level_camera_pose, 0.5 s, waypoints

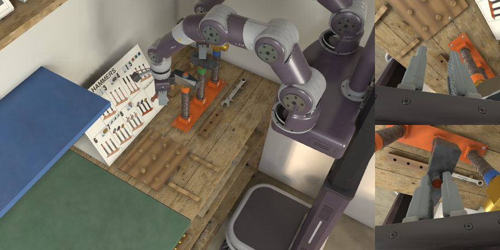R 69 1156 1270, 1 100 -1, 8 1 100, 17. L -81 1146 1026, 0 100 0, -12 0 99, 32. Base. Camera 1452, 1 79 62, 100 -1 0
R517789567501600499508501600017 L480787507500600500488500599032 B500500500

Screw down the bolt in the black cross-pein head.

R517789567501600500493500600032
